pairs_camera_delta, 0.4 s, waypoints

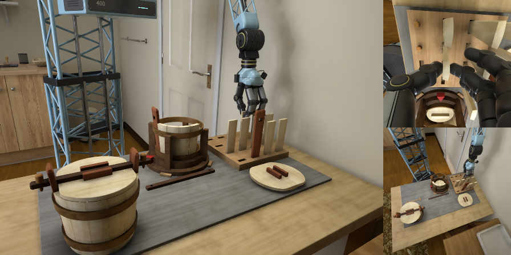R 225 -69 1103, 0 96 29, 50 25 -83, 7, tips 0 -18 176, 30 37 178, 0 12 177, -30 36 178. Base. Camera 471, 3 -94 -34

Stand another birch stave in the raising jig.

position x=+0 y=-22 z=-9 rotation rx=+0.3 ry=-0.7 rz=-0.3 grip=-7 thumb thumb_x=+0 thumb_y=+8 thumb_z=-3 index index_x=+0 index_y=+0 index_z=+1 middle middle_x=+0 middle_y=-11 middle_z=-5 ring ring_x=+0 ring_y=+1 ring_z=+0 | base forward=+0 left=+0 turn_left=+0.0
